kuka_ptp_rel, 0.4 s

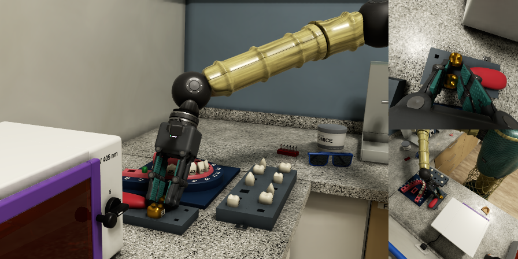R joints 104 33 64 99 -54 -51 -61, 723 21 50, -15 48 -87, 94 33 1, 29. Torso joints 666. Base. Camera 117 578 380, 67 -71 -23, -72 -69 2

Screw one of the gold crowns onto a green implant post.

PTP_REL {A1 2.74, A2 0.50, A3 0.23, A4 0.42, A5 1.56, A6 -0.91, A7 1.87}
GRIP(0.2)
